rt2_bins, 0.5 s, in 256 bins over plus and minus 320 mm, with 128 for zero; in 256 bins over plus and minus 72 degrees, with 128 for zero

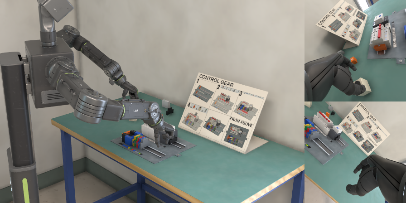R 430 -329 150, 0 1 -100, 90 43 0, 21, tips 12 16 104, 12 62 105, 5 37 62, -9 34 56, -18 33 50. L 476 254 110, -2 1 -100, -92 39 2, 27, tips 13 -12 104, 12 -66 105, 6 -37 62, -8 -34 56, -18 -33 49. Base. Camera -183 -1916 973, 32 88 -35, 94 -34 -1

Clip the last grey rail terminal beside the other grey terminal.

0 128 128 128 128 128 128 189 128 128 128 128 128 128 128 128 128 128 128 128 128 128 128 132 162 112 128 128 107 167 128 128 128 128 128 128 128 128 128 128 128 128 128 128 128 128 128 128
